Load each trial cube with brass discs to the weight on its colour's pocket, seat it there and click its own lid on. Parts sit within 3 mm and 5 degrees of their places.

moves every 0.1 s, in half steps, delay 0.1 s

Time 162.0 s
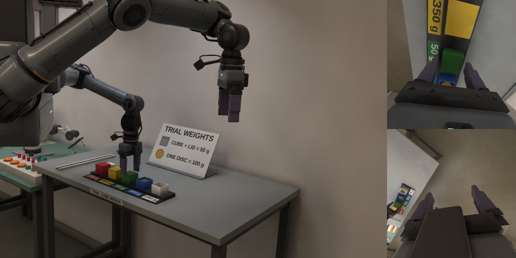C512 R522547512500600500518500402094e457478472 L434633646500600500562500579064e372536669

L467492559500502500500
L454502576
L452502583500502500500
L453500584500504500500
L453500584
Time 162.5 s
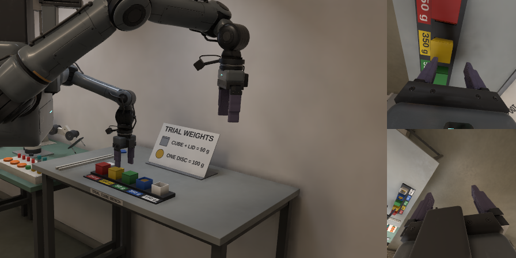C512 R522547512500600500518500402094e457478472 L424631664500600500563500578064e359534669

Re501500502 L450500584500502500500e457498492
L450500584
L453500582502502499500
L452500583
L453502584500502500500
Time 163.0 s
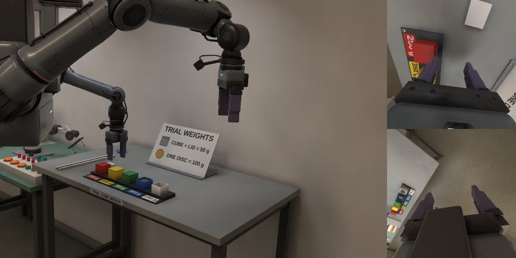C512 R522547512500600500518500402094e457478472 L411631688500600500565500576064e348532667

L453504584500504500500
L458506574
L465510563
L473514547
L481516534501502502500
